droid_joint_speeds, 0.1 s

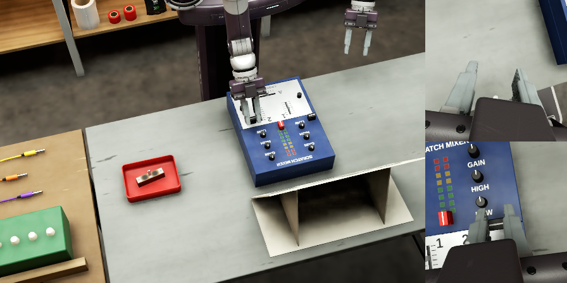R joints -18 29 29 113 24 -26 -6, 480 -92 131, 57 0 -82, -1 -100 -1, 21. L joints 44 20 27 136 -65 -36 -5, 333 286 159, 52 -24 -82, -42 -91 0, 47. Torso joints 821. Base. Camera 1487 -418 1492, -57 11 -81, 25 97 -4

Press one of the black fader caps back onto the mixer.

[-0.49, -0.05, 0.09, 0.18, 0.40, -0.21, 0.11, 1.00, -0.02, 0.00, 0.00, 0.00, 0.02, 0.00, 0.01, 0.50, 0.000, 0.000, 0.000, 0.00]
